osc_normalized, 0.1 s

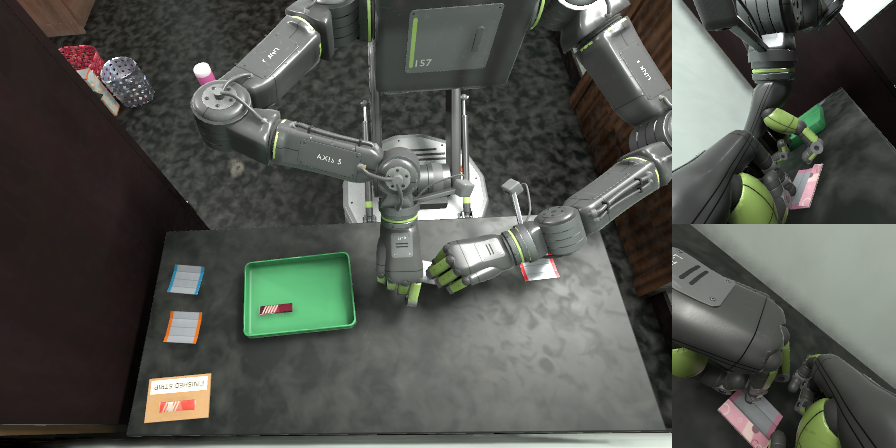R 511 -103 787, 3 2 -100, 100 -1 3, 29, tips 16 16 107, 16 78 107, 6 44 74, -10 40 66, -21 39 60. L 507 -58 796, 15 -57 -81, -20 78 -59, 0, tips 21 -44 80, 18 -45 123, 6 -43 74, -10 -40 67, -22 -39 60. Base. Camera 754 -172 1512, -45 -8 -89, 0 100 -9

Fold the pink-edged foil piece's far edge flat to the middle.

[-0.010, 0.006, -0.006, 0.000, 0.012, -0.036, 0.39, 0.000, 0.000, 0.000, 0.000, 0.000, 0.000, 0.000, 0.000, 0.000, 0.000, 0.000, 0.000, 0.000, 0.000, 0.000, -0.003, 0.003, 0.000, 0.000, 0.000, -0.071, 1.00, 0.000, 0.000, 0.000, -0.002, -0.016, 0.007, 0.000, 0.000, 0.000, 0.000, 0.000, 0.000, 0.000, 0.000, 0.000, 0.000, 0.000, 0.000]
